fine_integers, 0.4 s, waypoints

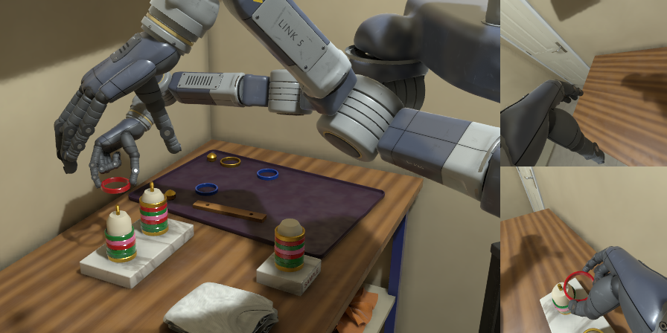R 489 -565 180, 7 61 -79, 99 -11 0, 35, tips 16 13 125, 15 82 125, 6 44 66, -10 42 58, -22 41 53. L 513 -39 452, 0 0 -100, -100 0 0, 96, tips 15 12 123, 21 -106 124, 4 -106 125, -13 -107 122, -28 -104 102. Base. Camera 571 643 721, -27 -88 -40, -95 30 -1
48882,-56469,18029,-19517,-17521,-6743,3505,1584,1270,12454,1493,8168,12532,629,4384,6581,-1047,4201,5789,-2174,4128,5258,51297,-3919,45245,-22207,22218,51,9600,1509,1202,12308,2108,-10567,12423,400,-10621,12530,-1251,-10689,12155,-2812,-10439,10221,0,0,0

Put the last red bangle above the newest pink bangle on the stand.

49045,-53328,17093,-19526,-17513,-6741,2053,1543,1902,12377,1572,7647,12526,626,4385,6620,-1065,4218,5778,-2135,4128,5242,51298,-3930,45246,-22215,22223,42,9600,1509,1202,12308,2107,-10567,12423,400,-10621,12530,-1251,-10689,12155,-2812,-10439,10221,6,-5,-2
